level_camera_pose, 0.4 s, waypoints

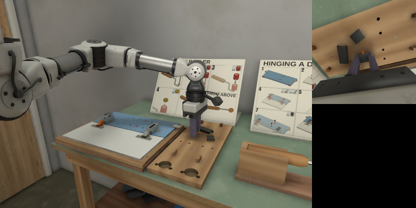R 131 325 680, 0 100 0, -56 0 -83, 25. Base. Camera 344, -1 30 95, 100 4 0
R533581420500600500444500417025 B500500500

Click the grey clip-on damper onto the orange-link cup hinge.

R522573424500600500431501428000
